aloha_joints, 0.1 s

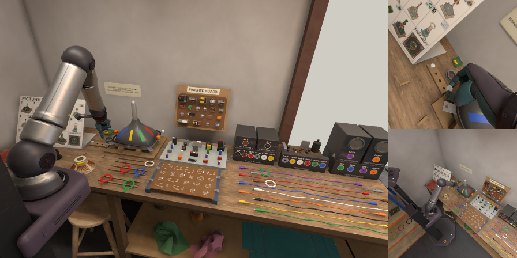R joints 3 47 21 98 -8 3 -17, 598 170 96, 0 -1 -100, 85 53 0, 5, tips 15 32 124, 16 60 125, 6 44 63, -10 41 56, -22 41 51. Torso joints 683. Base. Camera -330 -552 708, 87 16 -46, 20 -98 3
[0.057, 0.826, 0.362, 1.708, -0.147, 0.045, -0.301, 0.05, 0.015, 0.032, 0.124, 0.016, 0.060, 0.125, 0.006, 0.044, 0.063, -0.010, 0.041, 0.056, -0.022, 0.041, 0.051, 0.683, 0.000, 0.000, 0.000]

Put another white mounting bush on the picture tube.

[0.342, 0.870, 0.590, 1.758, -0.267, 0.092, -0.471, 0.00, 0.016, 0.040, 0.121, 0.017, 0.051, 0.123, 0.006, 0.045, 0.062, -0.010, 0.043, 0.055, -0.021, 0.041, 0.052, 0.683, 0.000, 0.000, 0.000]
